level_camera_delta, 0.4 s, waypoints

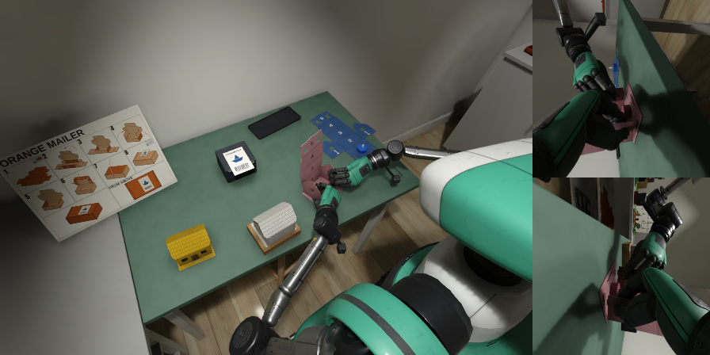R 229 828 600, -69 64 33, -53 -14 -84, 0, tips 13 37 123, 20 50 124, 4 50 125, -13 49 121, -28 51 110. L 164 831 531, -40 65 65, -77 15 -62, 0, tips 14 -36 123, 20 -48 124, 4 -50 123, -12 -50 121, -28 -52 110. Base. Camera 861, -1 80 60, 100 2 0

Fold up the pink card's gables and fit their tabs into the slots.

R503504499498500500500t507514495i500494497m501498498r501499500l498497499 L504502500500497499500t506486495i500507497m500501499r500502500l499503499 B500500500
